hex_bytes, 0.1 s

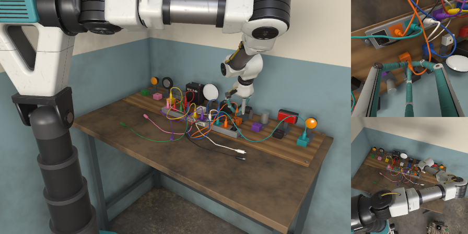R 268 534 1084, 2 89 46, -6 -45 89, 7, tips 0 -10 197, 9 6 198, -8 3 198. Base. Camera 608, -1 46 89, 100 1 0

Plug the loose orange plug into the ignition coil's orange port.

7F8806820800800800D92800800800800800800800800800800800800
